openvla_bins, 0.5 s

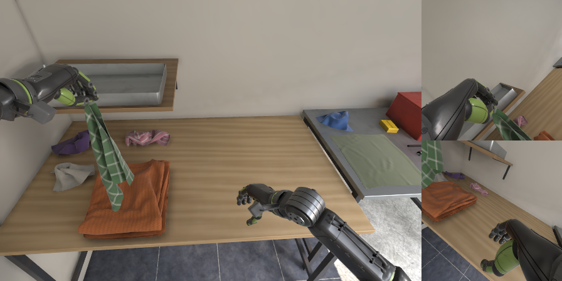R 103 210 668, -28 72 63, -26 -69 68, 50, tips 15 14 125, 21 79 126, 4 79 126, -13 79 122, -28 81 109. L -283 -96 526, 15 25 96, -23 95 -21, 0, tips 16 -51 119, 23 -55 125, 4 -57 126, -13 -51 122, -28 -53 109. Base. Camera 777, 1 -76 -65

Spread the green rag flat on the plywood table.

126 128 128 128 128 128 133 128 128 128 128 128 128 128 128 128 128 128 128 128 128 128 126 129 128 128 128 128 0 128 128 128 128 128 128 128 128 128 128 128 128 128 128 128 128 128 128
